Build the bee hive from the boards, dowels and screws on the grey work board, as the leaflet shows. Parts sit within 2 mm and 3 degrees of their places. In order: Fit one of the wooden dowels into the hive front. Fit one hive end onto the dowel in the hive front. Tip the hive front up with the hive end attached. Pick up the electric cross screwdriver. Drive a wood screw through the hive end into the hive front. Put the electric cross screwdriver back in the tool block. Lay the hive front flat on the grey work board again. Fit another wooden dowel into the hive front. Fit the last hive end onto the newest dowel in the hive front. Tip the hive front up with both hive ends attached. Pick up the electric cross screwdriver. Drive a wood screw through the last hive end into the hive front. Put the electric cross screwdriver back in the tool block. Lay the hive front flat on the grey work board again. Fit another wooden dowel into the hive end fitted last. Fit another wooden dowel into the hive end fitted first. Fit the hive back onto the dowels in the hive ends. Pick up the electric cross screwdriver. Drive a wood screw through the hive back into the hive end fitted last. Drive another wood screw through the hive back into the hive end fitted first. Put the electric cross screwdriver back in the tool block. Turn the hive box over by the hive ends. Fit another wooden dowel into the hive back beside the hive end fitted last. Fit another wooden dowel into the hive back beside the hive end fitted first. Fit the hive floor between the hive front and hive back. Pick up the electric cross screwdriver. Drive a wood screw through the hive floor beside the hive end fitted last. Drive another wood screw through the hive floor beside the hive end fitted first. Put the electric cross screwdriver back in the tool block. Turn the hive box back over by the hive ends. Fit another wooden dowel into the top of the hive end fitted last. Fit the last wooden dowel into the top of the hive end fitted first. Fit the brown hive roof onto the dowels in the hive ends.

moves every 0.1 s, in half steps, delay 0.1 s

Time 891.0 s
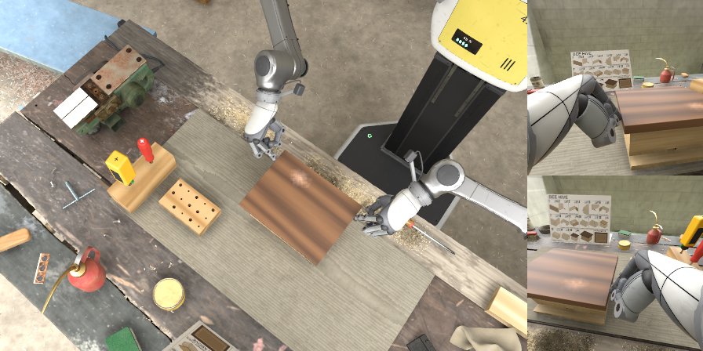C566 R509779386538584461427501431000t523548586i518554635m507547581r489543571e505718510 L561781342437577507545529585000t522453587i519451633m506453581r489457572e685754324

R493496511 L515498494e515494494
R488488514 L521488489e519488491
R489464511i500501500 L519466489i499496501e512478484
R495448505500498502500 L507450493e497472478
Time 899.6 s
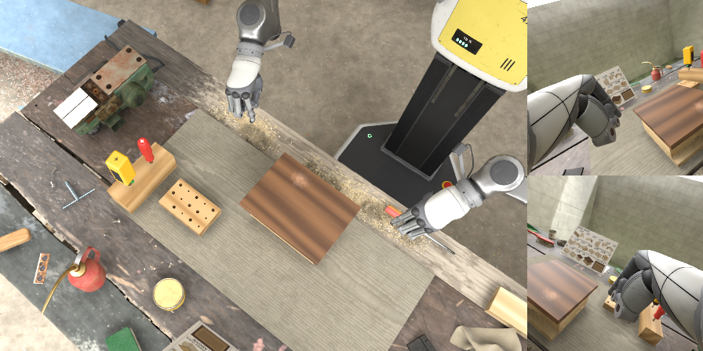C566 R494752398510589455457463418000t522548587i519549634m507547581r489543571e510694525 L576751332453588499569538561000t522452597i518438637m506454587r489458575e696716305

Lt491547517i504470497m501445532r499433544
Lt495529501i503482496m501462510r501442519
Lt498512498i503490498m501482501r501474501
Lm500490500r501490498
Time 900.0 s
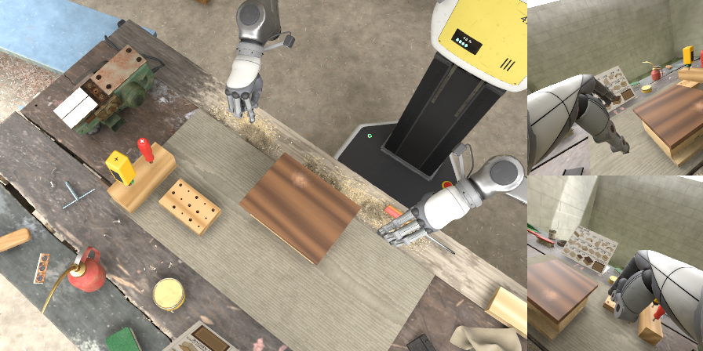C566 R494752397510589455457463418000t522548587i519549634m507547581r489543571e510694525 L576751332453588499570538561098t509507634i523390636m506395636r488393632e695716305

hold
Rt500500501i500503501
Rt499501511i499512504m500500507r500500502
Rt495488536i499532506m499507528r500497517
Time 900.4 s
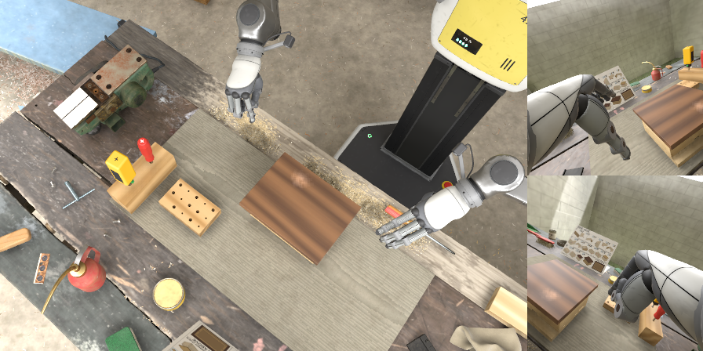C566 R494752397510589455457463418000t522547587i519550634m507547581r489543571e510694525 L576751332453588499569538561104t509510633i524389635m506387636r489387631e695716305

Rt489461546i503551503m498535548r498518547
Rt488448534i504546499m500558545r497553557
Rt492456513i504528497m503551526r499569540
Ri502511498m500529506r501554513
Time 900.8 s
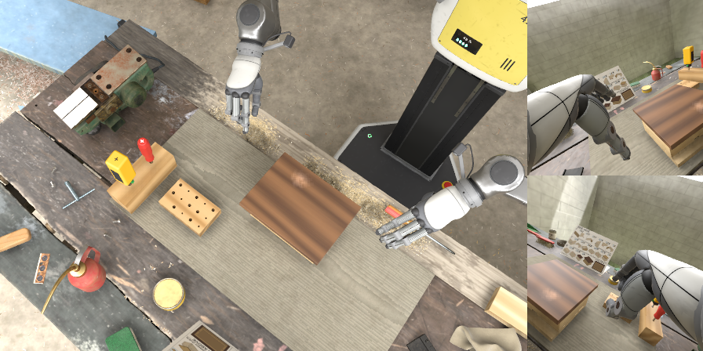C566 R494752397510589455457463418055t513515634i521596639m506577629r487558619e510694525 L576751332453588499569538561104t509510633i524389635m506387636r489387631e695716305

Rt499490498i503511497m500515500r502519500
Rr501508498
hold
hold
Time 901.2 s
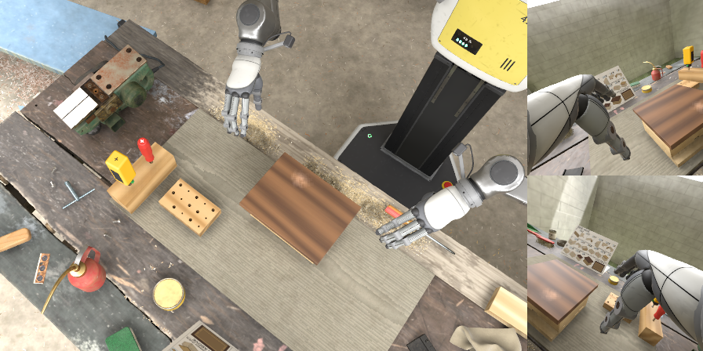C566 R494752397510589455457463418104t509491633i524610636m506612635r489611632e510694525 L576751332453588499569538561104t509510633i524389635m506387636r489387631e695716305

hold
hold
hold
hold
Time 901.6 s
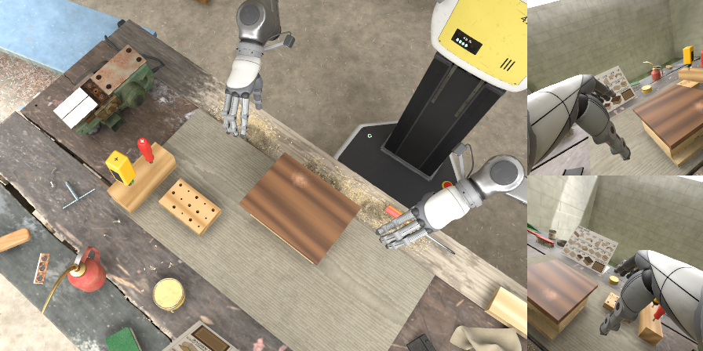C566 R494752397510589455457463418104t509490633i525611635m506613635r489613631e510694525 L576751332453588499569538561104t509510633i524389635m506387636r489387631e695716305

hold
hold
hold
hold
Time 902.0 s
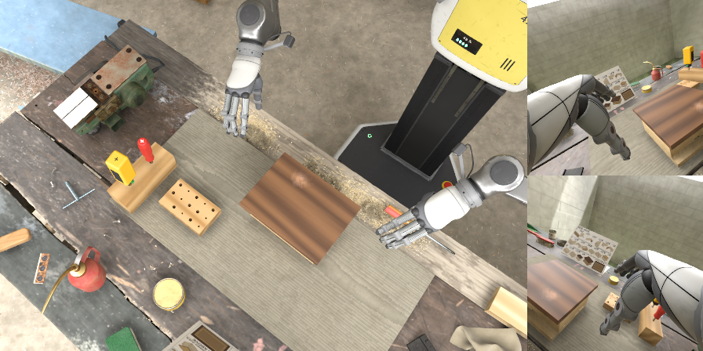C566 R494752397510589455457463418104t509490633i525611635m506613635r489613631e510694525 L576751332453588499569538561104t509510633i524389635m506387636r489387631e695716305

done
